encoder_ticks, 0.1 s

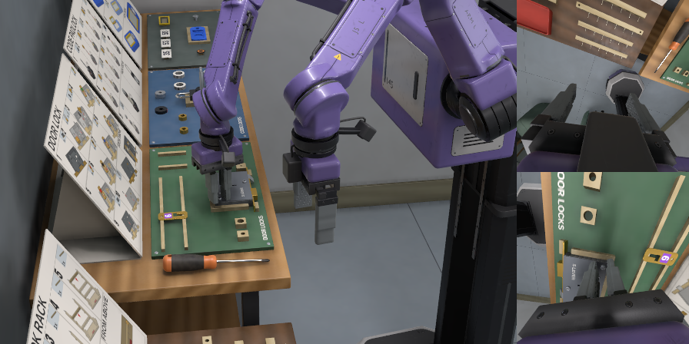R joints 118 10 43 92 -40 -61 152, 503 -54 32, 0 0 -100, 98 22 0, 18. L joints 158 -15 -34 107 49 -77 -19, 447 381 243, 0 0 -100, 0 -100 0, 94. Torso joints 749. Base. Camera 818 1435 993, -22 -83 -51, -96 27 -1
3386,2161,2536,3090,1597,1349,3775,18,3845,1873,1662,3261,2602,1175,1830,94,749,0,0,2048

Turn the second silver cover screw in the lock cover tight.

3387,2162,2537,3090,1598,1347,3775,23,3844,1874,1662,3260,2602,1175,1830,94,749,0,0,2048
